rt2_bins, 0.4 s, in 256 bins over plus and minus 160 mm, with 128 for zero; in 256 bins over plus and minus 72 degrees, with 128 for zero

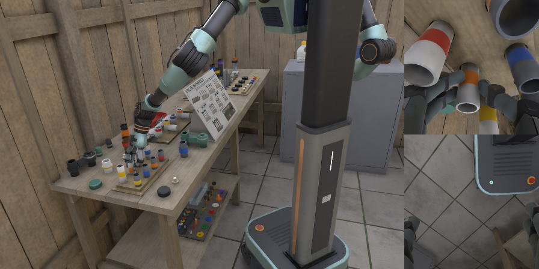R 118 -235 750, 0 0 -100, 0 100 0, 126, tips 0 -75 146, 12 74 147, -12 74 147. L 184 716 838, -9 40 -91, -97 -24 0, 16, tips 0 15 145, 12 -16 146, -12 -20 147. Base. Camera -882 833 1451, 83 -34 -43, -41 -91 -8

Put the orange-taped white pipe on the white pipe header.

0 128 128 128 128 128 128 0 128 128 128 128 128 128 128 128 128 145 129 161 128 128 117 253 128 128 128 128 128 128 128 129 127 128 128 128
